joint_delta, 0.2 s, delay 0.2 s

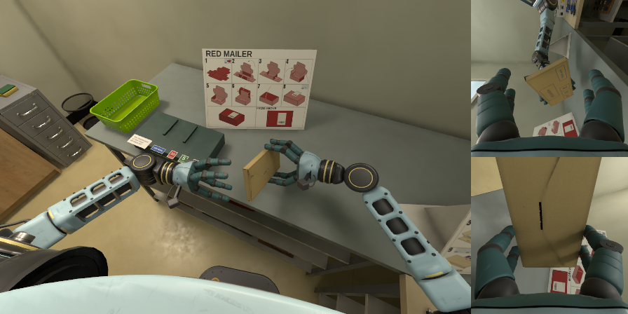R joints 9 38 -26 113 87 -47 -32, 454 -40 930, 30 88 -36, 42 21 88, 96, tips 19 -57 132, 19 55 132, -19 56 132, -19 -57 132. L joints -5 52 -24 113 139 -57 -98, 346 81 959, 0 -100 0, 0 0 -100, 112, tips 18 66 131, 19 -66 131, -19 -66 131, -19 66 131. Torso joints 705. Base. Head 10 54. Camera 124 13 1395, 57 10 -81, 18 -98 0

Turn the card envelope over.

R487436534429675427202485t500507501i500487502m500490502r500511502 Lt500500500i500500500m500500500r500500500 B500500500
